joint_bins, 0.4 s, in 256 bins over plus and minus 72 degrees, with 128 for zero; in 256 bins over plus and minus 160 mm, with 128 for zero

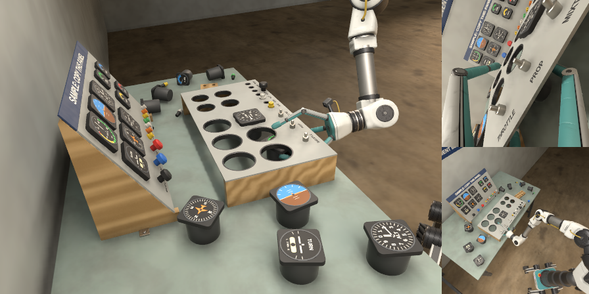R joints 32 56 -94 75 -26 -82 -34, 534 -612 873, 61 -78 -16, -10 13 -99, 84, tips 0 -46 200, 43 24 200, -44 24 200. Torso joints 511. Base. Camera 1307 -242 1392, -68 -51 -53, -55 83 -8

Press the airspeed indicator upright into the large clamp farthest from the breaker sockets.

126 129 128 133 127 123 128 16 128 148 123 103 113 121 153 113 121 128 128 128 128
